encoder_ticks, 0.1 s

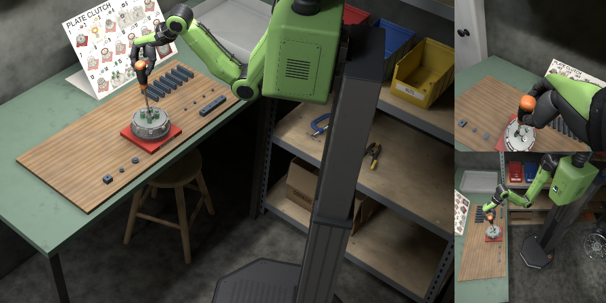R joints 18 5 121 -101 31, 527 -174 1162, 8 23 -97, 90 -43 -3, 22, tips 13 27 125, 24 65 125, 6 62 125, -10 44 55. Torso joints 928. Base. Camera -8 1325 2317, 12 -72 -69, -98 -20 4
2248,2100,3427,896,2398,22,13,27,125,24,65,125,6,62,125,-10,44,55,928,0,0,2048

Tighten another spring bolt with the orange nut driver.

2223,2119,3453,907,2474,7,17,42,121,22,54,122,6,58,123,-10,44,55,928,0,0,2048
